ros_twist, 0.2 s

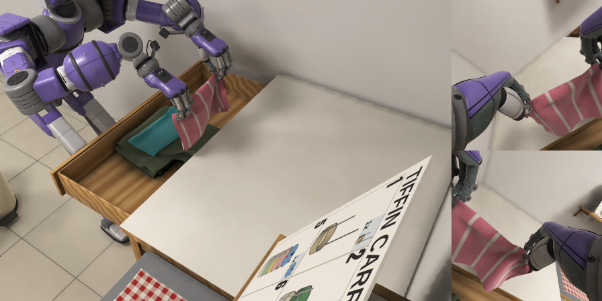R 654 -92 1013, 18 3 -98, 98 0 18, 0, tips 17 46 121, 21 60 125, 3 59 124, -13 55 122. L 654 85 1039, 18 6 -98, -98 1 -18, 0, tips 16 -43 122, 21 -57 125, 5 -55 125, -13 -51 122. Base. Camera 1309 -795 1744, -43 59 -68, 83 56 -3

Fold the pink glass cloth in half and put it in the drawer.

right_twist: {linear: {x: 0.000, y: 0.000, z: 0.000}, angular: {x: 0.00, y: 0.00, z: 0.00}}
right_gripper: {position: 0.000}
right_thumb: {thumb_x: 0.000, thumb_y: 0.000, thumb_z: 0.000}
right_index: {index_x: 0.000, index_y: 0.000, index_z: 0.000}
right_middle: {middle_x: 0.000, middle_y: 0.000, middle_z: 0.000}
right_ring: {ring_x: 0.000, ring_y: 0.000, ring_z: 0.000}
left_twist: {linear: {x: 0.000, y: 0.000, z: 0.000}, angular: {x: 0.00, y: 0.00, z: 0.00}}
left_gripper: {position: 0.000}
left_thumb: {thumb_x: 0.000, thumb_y: 0.000, thumb_z: 0.000}
left_index: {index_x: 0.000, index_y: 0.000, index_z: 0.000}
left_middle: {middle_x: 0.000, middle_y: 0.000, middle_z: 0.000}
left_ring: {ring_x: 0.000, ring_y: 0.000, ring_z: 0.000}
cmd_vel: {linear: {x: -0.239, y: -0.033}, angular: {z: 0.00}}
